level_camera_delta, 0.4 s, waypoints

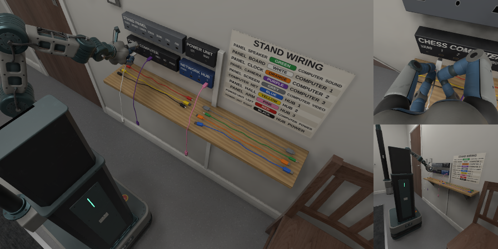R -280 765 1011, 29 64 71, 52 52 -68, 11, tips 0 -14 158, 21 0 124, 0 17 160, -12 0 161. Base. Camera 1693, 0 80 61, 100 0 0

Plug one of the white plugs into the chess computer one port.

R507499508500500500489t500500500i500500500m500495498r506500497 B500500500
